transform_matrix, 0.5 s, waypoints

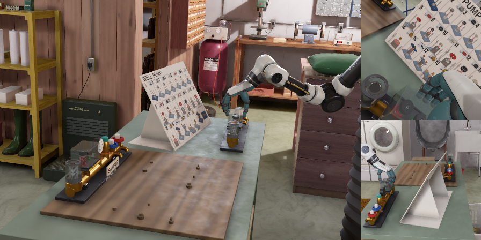R 481 -416 1005, 0 -1 -100, 91 -42 0, 49, tips 15 11 125, 21 76 126, 4 75 125, -13 75 122, -28 72 109. Base. Camera 1215 1206 1482, -29 -92 -28, -96 29 4
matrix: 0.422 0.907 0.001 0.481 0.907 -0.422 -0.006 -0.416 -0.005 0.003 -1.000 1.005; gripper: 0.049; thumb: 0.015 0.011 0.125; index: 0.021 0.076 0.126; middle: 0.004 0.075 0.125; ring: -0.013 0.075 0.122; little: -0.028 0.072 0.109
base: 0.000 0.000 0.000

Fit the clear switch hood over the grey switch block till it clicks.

matrix: 0.422 0.907 0.001 0.480 0.907 -0.422 -0.006 -0.416 -0.005 0.004 -1.000 0.996; gripper: 0.034; thumb: 0.016 0.047 0.116; index: 0.021 0.056 0.122; middle: 0.005 0.065 0.122; ring: -0.012 0.071 0.121; little: -0.027 0.069 0.109
